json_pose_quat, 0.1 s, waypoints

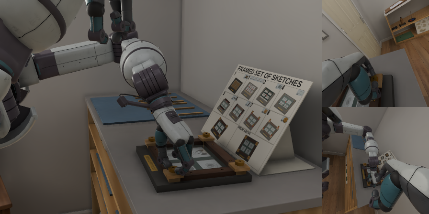R 343 -443 384, 0 0 -100, 71 71 0, 16, tips 24 32 133, 26 84 135, 8 55 93. L 530 -340 42, 2 -1 -100, -33 94 -1, 8, tips 24 -38 133, 26 -77 135, 9 -55 79. Base. Camera 167 -1109 427, 38 90 -24, 92 -39 0
{"right": {"position": [0.343, -0.443, 0.384], "rotation": [0.001, -0.382, -0.924, 0.000], "gripper": 0.016, "thumb": [0.024, 0.032, 0.133], "index": [0.026, 0.084, 0.135], "middle": [0.008, 0.055, 0.093]}, "left": {"position": [0.530, -0.340, 0.042], "rotation": [0.009, -0.168, 0.986, -0.004], "gripper": 0.008, "thumb": [0.024, -0.038, 0.133], "index": [0.026, -0.077, 0.135], "middle": [0.009, -0.055, 0.079]}, "base": [0.000, 0.000, 0.000]}

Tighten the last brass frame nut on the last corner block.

{"right": {"position": [0.342, -0.444, 0.384], "rotation": [0.000, -0.383, -0.924, -0.003], "gripper": 0.015, "index": [0.025, 0.084, 0.135], "middle": [0.009, 0.055, 0.093]}, "left": {"position": [0.530, -0.341, 0.042], "rotation": [0.001, 0.076, 0.997, -0.008], "gripper": 0.000, "thumb": [0.025, -0.044, 0.130], "index": [0.027, -0.069, 0.132]}}
